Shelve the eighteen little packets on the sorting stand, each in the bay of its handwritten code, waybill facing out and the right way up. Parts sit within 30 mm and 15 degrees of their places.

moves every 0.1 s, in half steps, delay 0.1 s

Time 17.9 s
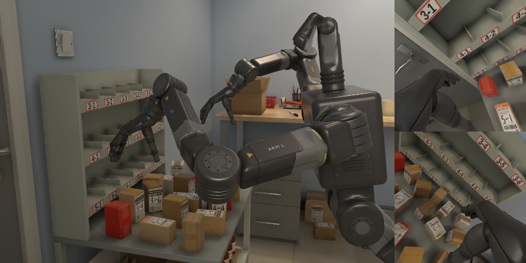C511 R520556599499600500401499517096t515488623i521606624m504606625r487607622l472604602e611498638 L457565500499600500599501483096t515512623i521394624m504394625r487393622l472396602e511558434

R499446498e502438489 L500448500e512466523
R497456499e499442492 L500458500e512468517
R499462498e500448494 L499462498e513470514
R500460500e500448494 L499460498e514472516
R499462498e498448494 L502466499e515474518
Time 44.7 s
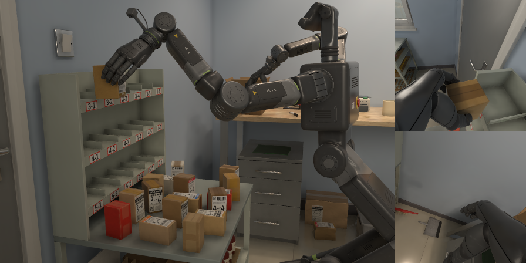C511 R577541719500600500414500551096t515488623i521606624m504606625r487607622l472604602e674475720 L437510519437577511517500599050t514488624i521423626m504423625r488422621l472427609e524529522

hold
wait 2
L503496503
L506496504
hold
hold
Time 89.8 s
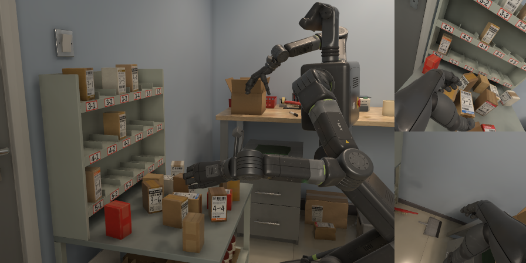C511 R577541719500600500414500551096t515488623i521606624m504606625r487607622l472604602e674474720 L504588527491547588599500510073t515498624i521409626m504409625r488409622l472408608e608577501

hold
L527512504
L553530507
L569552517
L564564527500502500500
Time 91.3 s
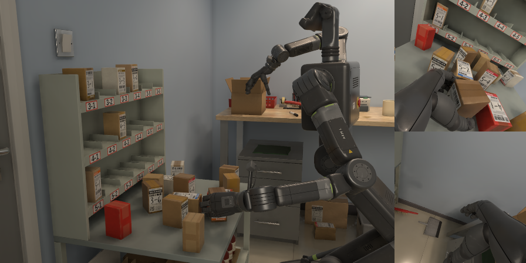C511 R577541719500600500414500551096t515488623i521606624m504606625r487607622l472604602e674474720 L517617542492546588600500509073t515498625i521409626m504409625r488409622l472408608e620588518

hold
Lt500495500i500503500m500505500r500505500l500506501
Ll500506501
Lm500505500l500504500
Lt499496500i500503500m500505500r500505500l499499499
Lt499496500i500503500m500505500r500505500l499497498
Lt500496500i500503500m500505500r500505500l499497498
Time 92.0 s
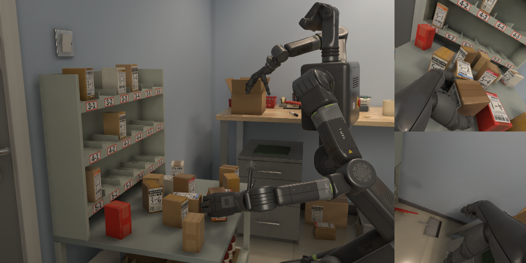C511 R577541719500600500414500551096t515488623i521606624m504606625r487607622l472604602e674474720 L517617542492547588600500509064t515493625i521412626m504415625r488414622l473417611e620588518

Lt500496500i500503500m500505500r500505500l499497498
Lt500496500i500503500m500505500r500505500l499497498
Lt500496500i500504500m500505500r500505500l499492498
Lt500501500i500504500m500500499r500505500
Li500504500m500499500r499500500
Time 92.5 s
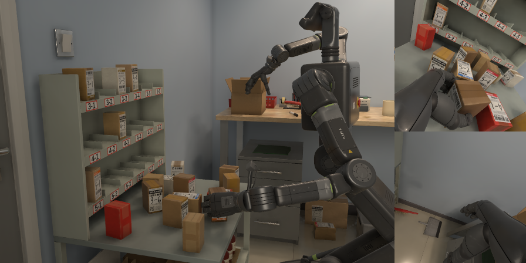C511 R577541719500600500414500551096t515488623i521606624m504606625r487607622l472604602e674474720 L517617542492547588600500509054t515488625i521417626m504422626r488422622l473417611e620588518

Li500505500
Li500505500r500499500
Li500506500
Lt500496500i500502500m500501500r500501500
Lt501490499i500504499m500503499
Lt501484499i500506499m500504499r500502499
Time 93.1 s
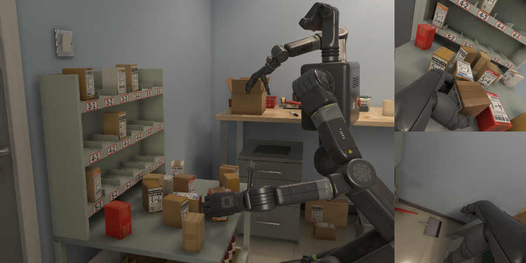C511 R577541719500600500414500551096t515488623i521606624m504606625r487607622l472604602e674474720 L517617542492547588600500509053t515490625i521423626m504421626r487423622l472410609e620588518

Lt501484498i500508498r500502499
L500486500500498500500t501485498i500510498m500505499
L504460501499496498500
L506430504499490498500
L506404513501484496500
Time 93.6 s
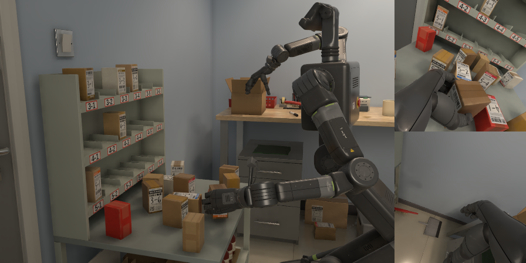C511 R577541719500600500414500551096t515488623i521606624m504606625r487607622l472604602e674474720 L517613542490547588599499511049t515487624i521423625m504423625r487423621l472410609e621587517

L500398523501478496500
L482402534501472496500
L461418541501470496500
L442432547501470497500
L432442549502470499500
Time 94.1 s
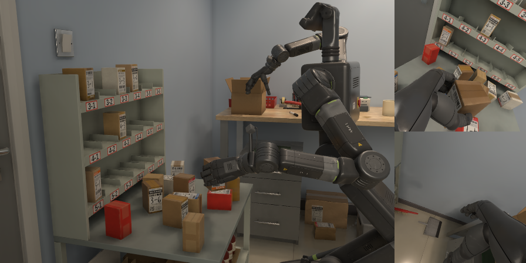C511 R577541719500600500414500551096t515488623i521606624m504606625r487607622l472604602e674474720 L514592548476548584595496530049t515487624i521424625m504423625r487423621l472410609e626581512

L427448552502470499500
L423448554500468500500e403574574
L421448554498466501500
L420444557498462501500
L421444559500462500500
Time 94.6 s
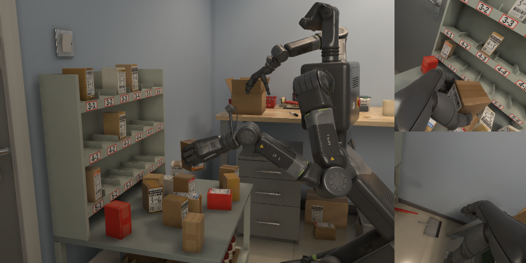C511 R577541719500600500414500551096t515488623i521606624m504606625r487607622l472604602e674474720 L493577562452548574583496556049t515487624i521424625m504423625r487423621l472410609e605595525

L421442561500460500500
L420440563498458501500
L423438566496458501500e372488601
L428440567496458501500e379472579
L431440564497458503500t500485499e384458567
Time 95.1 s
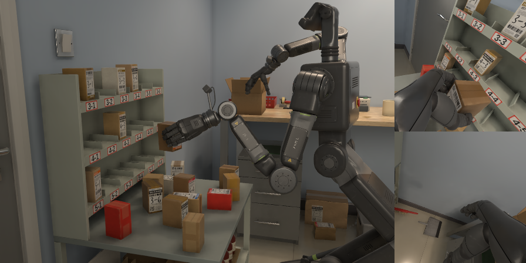C511 R577541719500600500414500551096t515488623i521606624m504606625r487607622l472604602e674474720 L474563577430548552558497581049t515487624i521424625m504423625r487423621l472410609e573601553

L437442562499458503500e395450570
L445448557499464503500e410448565
L457458548499470503500e430450547
L471472533499480503500e452464525
hold
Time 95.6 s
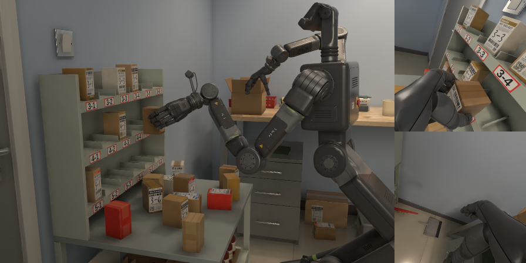C511 R577541719500600500414500551096t515488623i521606624m504606625r487607622l472604602e674474720 L459551591416547527530499595049t515487625i521424625m504423625r487423621l472410609e549589568

L498496501
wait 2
L501498497
hold
L501498496
L502498495
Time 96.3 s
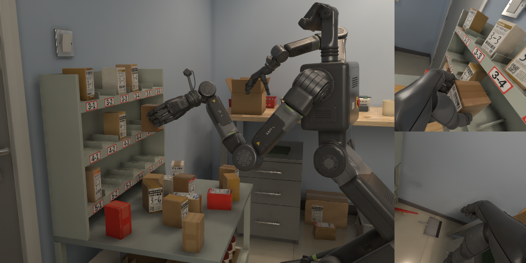C511 R577541719500600500414500551096t515488623i521606624m504606625r487607622l472604602e674474720 L458550592415547525528500596049t515487625i521424625m504423625r487423621l472410609e546587570

L502498495
hold
hold
hold
L477500501
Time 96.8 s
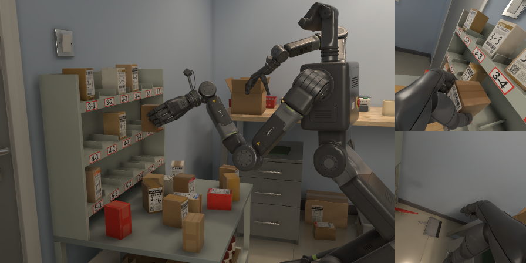C511 R577541719500600500414500551096t515488623i521606624m504606625r487607622l472604602e674474720 L458550591415547525528500596049t515487625i521424625m504423625r487423621l472410609e546587569

L455502505
L440502510
L438500515
L442498516e472472512
L448498516e474474509
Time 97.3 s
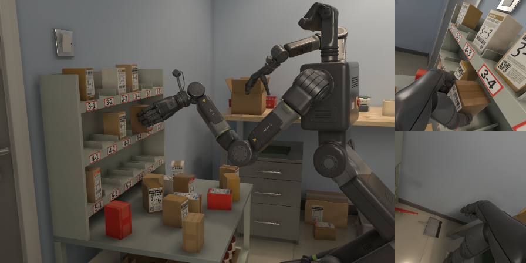C511 R577541719500600500414500551096t515488623i521606624m504606625r487607622l472604602e674474720 L446550594415547525528500596049t515487625i521424625m504423625r487423621l472410609e542583572

L453498512
L459500510
L467500507
L477506506
L488508502
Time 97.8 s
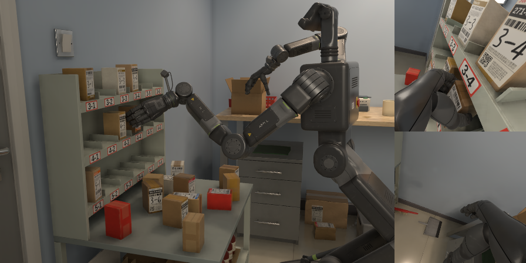C511 R577541719500600500414500551096t515488623i521606624m504606625r487607622l472604602e674474720 L435551597415547525528500596049t515487625i521424625m504423625r487423621l472410609e536577575

L496510499
L499504498
L501502497502500499500
hold
hold
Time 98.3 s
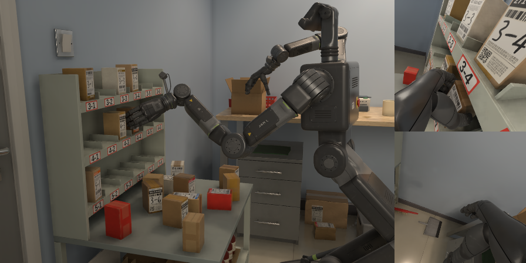C511 R577541719500600500414500551096t515488623i521606624m504606625r487607622l472604602e674474720 L434553597415547526528499596049t515487625i521424625m504423625r487423621l472410609e536577575

L502500499t500492500i499505500m500502500r500501500
L502498499t500501500i499500500m499500500r499500500
Li500499500m500499500r500499500l500499500
Lt500501500i500498500m500498500r500498500l500498499
L500498500t500501500i500498500m500498500r500497500l500497499
Lt500502500i500497500m500497500r500497500l500496499
L501496497t500507500i500491500m500491500r500490500l500493497
L505496496t500509500i500488500m500488500r500488500l500492497
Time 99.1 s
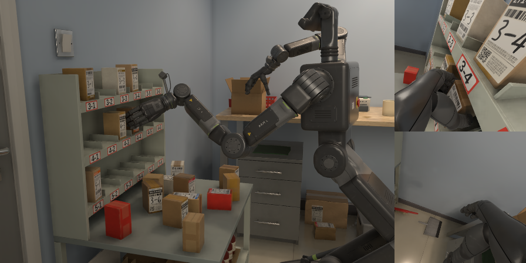C511 R577541719500600500414500551096t515488623i521606624m504606625r487607622l472604602e674474720 L434553598416547526528499596056t515491625i521420625m503420625r487419621l473408608e536577575

L522498490500502500500t500506500
L545502484l499496498
L571506472494508496500l500501500e531538462
L580510462490514491500l500502501e537542447
L559526450487522487500l500504502e534536431
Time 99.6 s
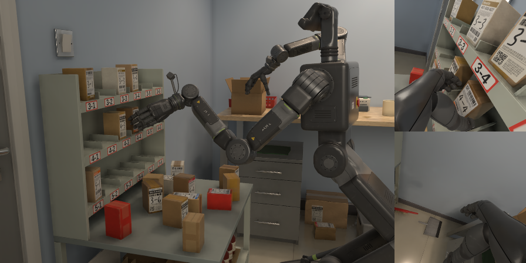C511 R577541719500600500414500551096t515488623i521606624m504606625r487607622l472604602e674474720 L444553594417549528532500595074t515498625i521409625m503408625r487408621l472402605e540581572

L531546447486528484500e531528424
L513558445483532481500l500503502e527520417
L513562445483534481500e528516414
L515566444483534481500e532512415
L515566446485532480500e533506417
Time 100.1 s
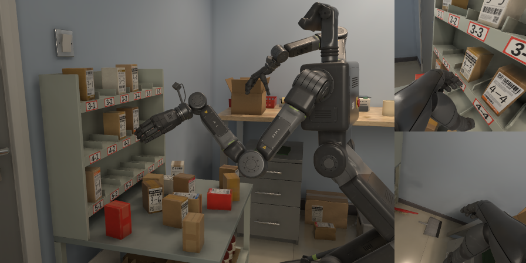C511 R577541719500600500414500551096t515488623i521606624m504606625r487607622l472604602e674474720 L452567582434564539555506583074t515498625i521409625m503408625r487408621l473407608e548588553

L514566449485532480500e532498419
L515568451483532481500
L513570451483532481500
L513570451483532481500
L514568453485532480500
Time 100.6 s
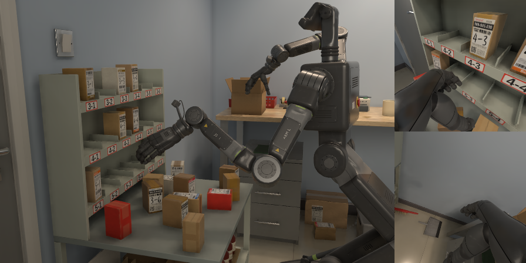C511 R577541719500600500414500551096t515488623i521606624m504606625r487607622l472604602e674474720 L456585569458580544577505564074t515498625i521409625m503408625r487408621l473408608e556588533

L514566455485530482500
L512556462487526486500
L509544470490520489500
L505522484494512494500
L502508493
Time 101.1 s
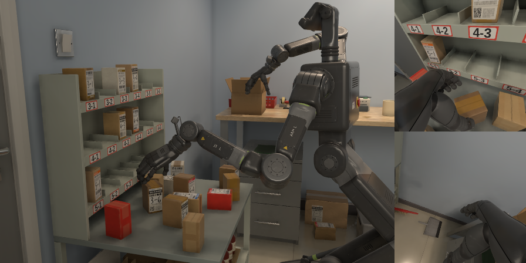C511 R577541719500600500414500551096t515488623i521606624m504606625r487607622l472604602e674474720 L460599560479589541590500544074t515498625i521409625m503408625r487408621l473408608e560584520

hold
hold
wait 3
L499498504
hold
hold
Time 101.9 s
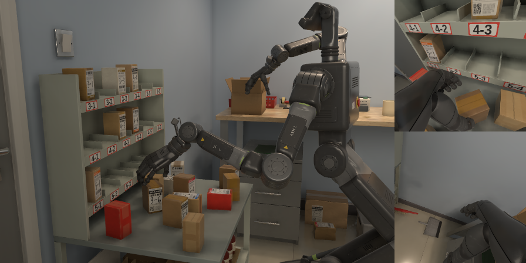C511 R577541719500600500414500551096t515488623i521606624m504606625r487607622l472604602e674474720 L460600560480589541590500543074t515498625i521409625m503408625r487408621l473408608e560584520

hold
L503514497510500503500
L504530492520500508500
L504546494525500512500
L498546501526500514500
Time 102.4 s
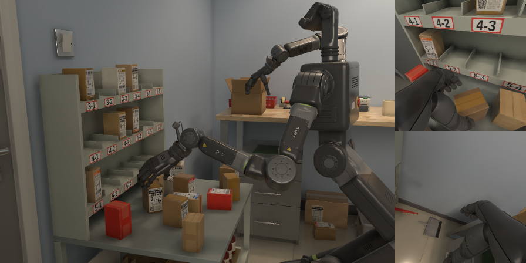C511 R577541719500600500414500551096t515488623i521606624m504606625r487607622l472604602e674474720 L460603559477584548590500543074t515498625i521409625m503408625r487408621l473408608e564586520

L497548510520500510500
L494548513512500504500
L494540515
L496528512
L498516507
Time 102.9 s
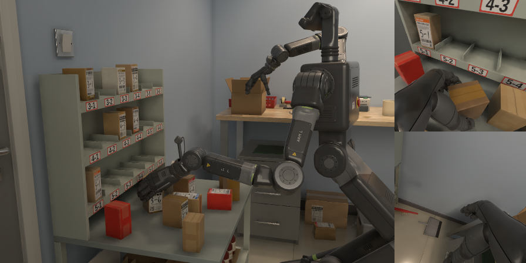C511 R577541719500600500414500551096t515488623i521606624m504606625r487607622l472604602e674474720 L459614562473576558590500543074t515498625i521409625m503408625r487408621l473408608e570591524

hold
hold
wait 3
L497498499
hold
hold
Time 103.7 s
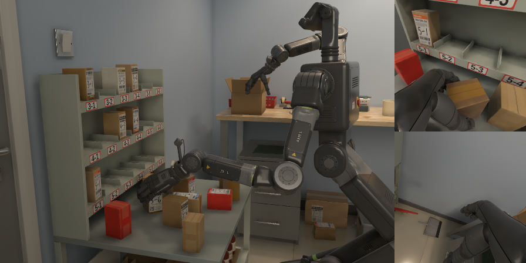C511 R577541719500600500414500551096t515488623i521606624m504606625r487607622l472604602e674474720 L459616562473577558590500543074t515498625i521409625m503408625r487408621l473408608e570591525

hold
Lt500497500i500505500m501505500r500506500l500506501
Ll500506501
Li500505500m500505500r500506500l500504500
Lt500497500i500505500m500505500r500506500l499499499
Li500505500m500505500r500505500l499497498
Lt500497500i500505500m500505500r500505500l499497498
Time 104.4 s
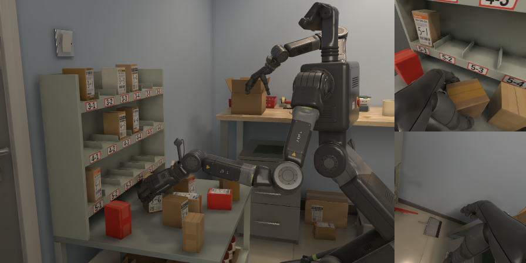C511 R577541719500600500414500551096t515488623i521606624m504606625r487607622l472604602e674474720 L459616562472577558590500543065t515495625i521415625m504414625r487415621l474417611e570591525

Lt500497500i500505500m500505500r500505500l499497498
Lt500497500i500505500m500505500r500505500l499497498
Lt500497500i500505500m500505500r501500500l499492498
Lt500497500i500505500m500505500r500498500
Lt500501500i500501500m500505500
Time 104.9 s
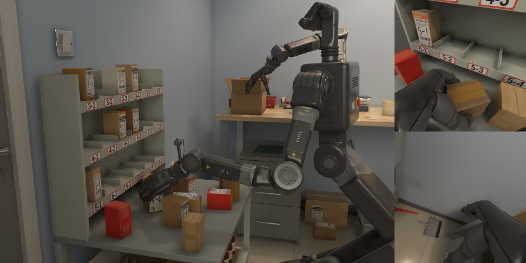C511 R577541719500600500414500551096t515488623i521606624m504606625r487607622l472604602e674474720 L459616562472577558590500543054t515491625i521422625m504422625r487422621l473417611e570591525

Lt500496500i500502500m500500499r500501500
Lt500489499i500504499m500500499r500501500
Lt501483498i500507499m500501499r500502500
L498484501497500499500t501485499m500503500r500502500
L496460499497498497500t501486499i500510499m500506500e482488489
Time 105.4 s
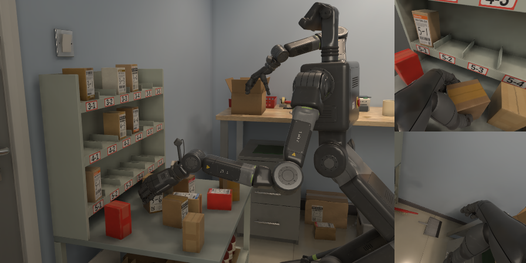C511 R577541719500600500414500551096t515488623i521606624m504606625r487607622l472604602e674474720 L459616562473577558590500543051t515489624i521423625m504422625r487421621l472410609e570591525

L485432501492496490500m500507499
L475412502485492482500r500502500
L473394507479488476500m500505499
L481386513476482474500
L498386524480478477500
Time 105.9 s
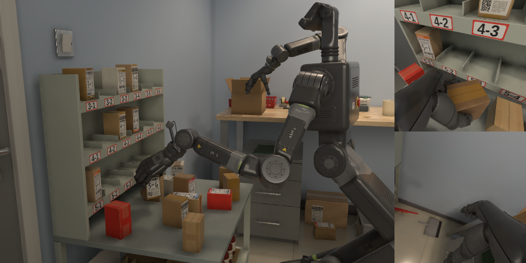C511 R577541719500600500414500551096t515488623i521606624m504606625r487607622l472604602e674474720 L455600562479584549587494548050t515489625i521424626m504424625r487423621l472410609e557585524

L515392537484474484500
L524396551488474489500
L521400561494472496500
L514400565499472498500
L506402566503472503500
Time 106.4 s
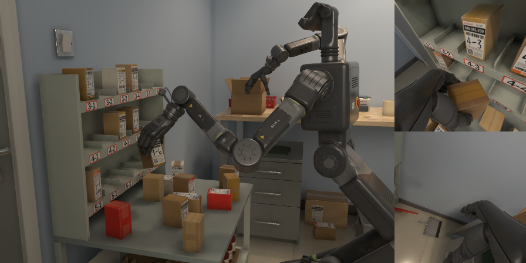C511 R577541719500600500414500551096t515488623i521606624m504606625r487607622l472604602e674474720 L457574571480592534574491567050t515489625i521424626m504424625r487423621l472410609e538574535

L503410558504476505500e446444546
L503426546504480507500e451414481
L508442529504482505500e459390436
L513448519506482504500e467384433
L515444520506482506500e473382452
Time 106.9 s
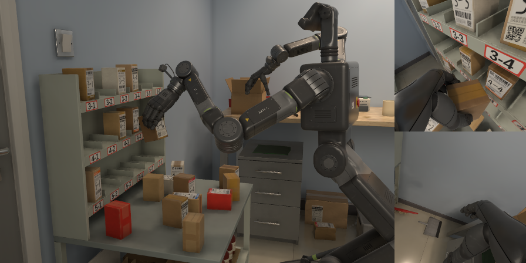C511 R577541719500600500414500551096t515488623i521606624m504606625r487607622l472604602e674474720 L458555584470590531560492580050t515489625i521424626m504424625r487423621l472410609e524556539

L519430523507480508500e476370466
L519418525508476510500e481358477
L513410525508474510500e487358498
L503404528506472513500e492364520
Re503502501 L502398531503470514500e500356538
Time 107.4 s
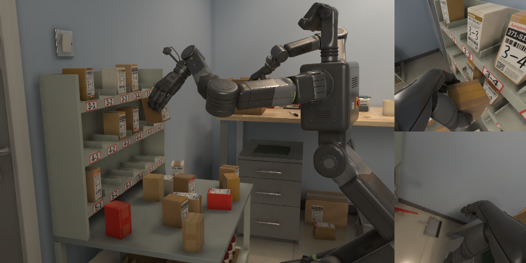C511 R577541719500600500414500551096t515488623i521606624m504606625r487607622l472604602e674474719 L461537590457586528543491590050t515489625i521424626m504424625r487423621l472410609e519524532

L508398531499468515500e512354547
L524404526496466514500e526350552
L544416519494464515500e543350553
L554438509494468513500e549376545
L553454505493474511500e547404539
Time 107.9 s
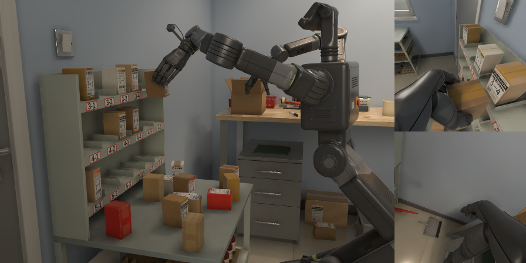C511 R577541719500600500414500551096t515488623i521606624m504606625r487607622l472604602e674474720 L463516596442580516520495598050t515489625i521424626m504424625r487423621l472410609e523489544

L536474500496482506500e531444528
L516488499e515474514
hold
hold
hold
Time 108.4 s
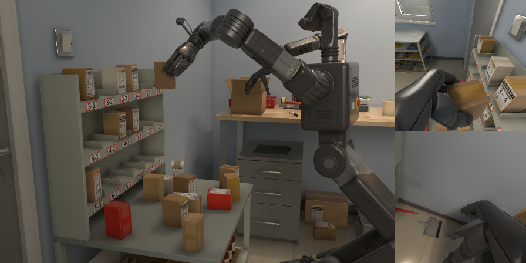C511 R577541719500600500414500551096t515488623i521606624m504606625r487607622l472604602e674474720 L472508597436577502503500600050t515489625i521424626m504424625r487423621l472410609e530475549

hold
hold
L504498499
L505498496
hold
L501496497
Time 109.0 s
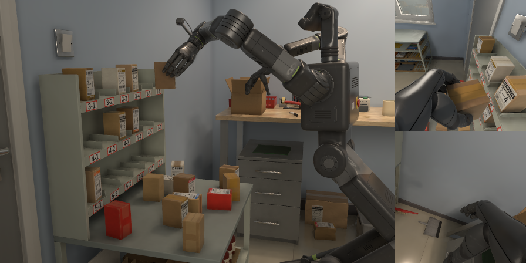C511 R577541719500600500414500551096t515488623i521606624m504606625r487607622l472604602e674474719 L472508597436577502503500600050t515489625i521424626m504424625r487423621l472410609e530475549

hold
Lt502485499r500502500
L502498499 B500500498
B500500488
B500500470
B501499452
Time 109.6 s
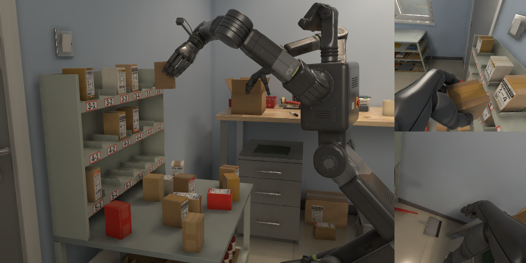C511 R578541720500600500415500552096t515488623i521606624m504606625r487607622l472604602e676474719 L472508598436577503505500600050t516489625i521424626m504424625r487424622l472410609e529475550

B501499441
B501499438
B500499443
B500499456
B500499474
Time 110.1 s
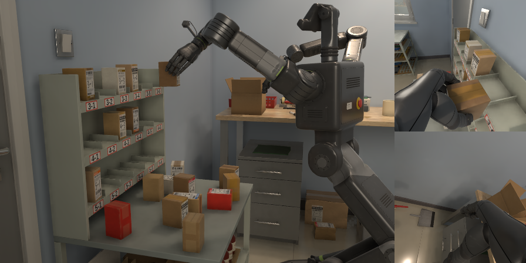C511 R602541729500600500426500568096t515488623i521606624m504606625r487607622l472604602e697474709 L473508630438577516524500597050t516489625i521424626m504424625r487424622l472410609e520475571

Lt500485498i499509498
hold
hold
hold
hold
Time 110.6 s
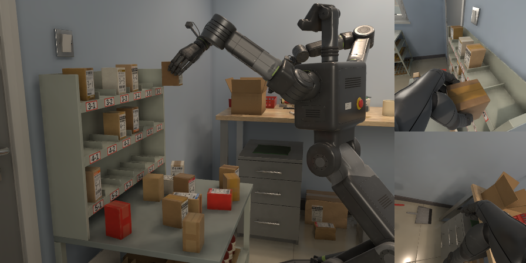C511 R607541730500600500430500571096t515488623i521606624m504606625r487607622l472604602e702474706 L475508637439577518528500596050t516489625i521424625m504424625r487424622l472410609e519475577

hold
L476500504
L451502511498502501500
L432502517
L429500520499502503500
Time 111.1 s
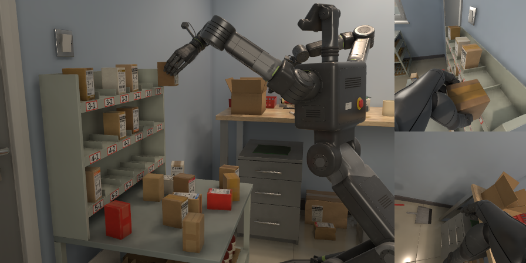C511 R607541730500600500430500571096t515488623i521606624m504606625r487607622l472604602e702474706 L469509639439577518529500596050t515489625i521424625m504424625r487424622l472410609e518476578

L431500520
L438500517e498510532
L446496514e501508534
L453496512e502508531
L463500509
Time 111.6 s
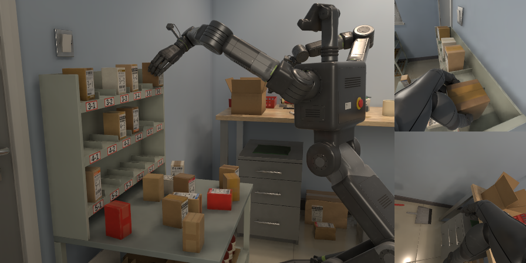C511 R607541730500600500430500571096t515488623i521606624m504606625r487607622l472604602e702474706 L452509644438577518529501596050t515489625i521424625m504424625r487424622l472410609e518479586

L471504508
L482506504
L492510501
Lt499485499i500509499m501505499
hold
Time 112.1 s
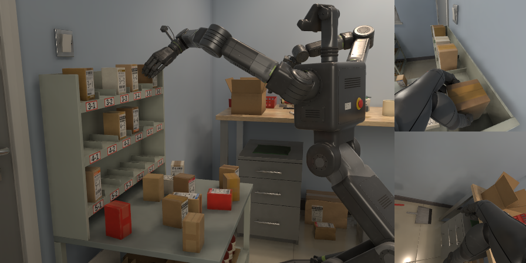C511 R607541730500600500430500571096t515488623i521606624m504606625r487607622l472604602e702474706 L447511645438576518529501596050t516489625i521424625m504424625r487424622l472410609e517482591

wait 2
L502500499
Rt500505501i500495501m500494500r500495500l500496502 Lt499493499i500505499m500503499r500501500
Rt500511501i500489501m500489500r500489500l500492504 Lt500501500i500501500m500501500r500501500
Rt500511501i500488501m500488500r500488500l500492504 L501498497i500499500m500499500r500499500l500499500
Rt500512500i500489500m500488500r500488500 Lt500501500i500498500m500498500r500498500l500498499
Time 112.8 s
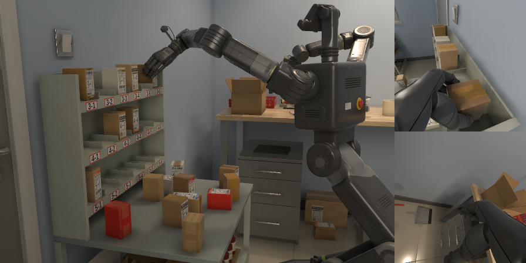C511 R607541730500600500430500571087t515496624i521597626m504598625r488599622l472599605e702474706 L447511645438576518529501596052t516491625i521424625m504424625r487424622l472410609e517482591

Rt500506501i500498500m500499500r500494500l501495502 L499496498t500501500i500497500m500497500r500497500l500497499
Rt500518500i500492500m500496500r500495500l501495502 Lt500502500i500497500m500497500r500496500l500496499
Rt500502500i500498500m500497500 L501496497t499508500i500489500m500489500r500489500l500493497
Rt500510500i500494501 Lt499509500i500487500m500487500r500487500l500492497
R511504496498498505500t500494500i500501500 L513498495t499505500l499493497
